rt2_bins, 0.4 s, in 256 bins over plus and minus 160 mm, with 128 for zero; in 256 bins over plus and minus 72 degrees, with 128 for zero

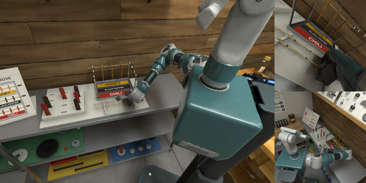R 418 -278 18, 6 -7 -100, 62 -78 10, 6, tips 17 32 106, 18 64 108, 6 43 74, -10 40 66, -21 39 60. Base. Camera 146 370 760, 23 -71 -67, -93 -37 7

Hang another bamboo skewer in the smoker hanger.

0 128 128 128 128 128 128 253 129 129 128 129 123 128 128 128 128 128 128 128 128 128 128 128 128 128
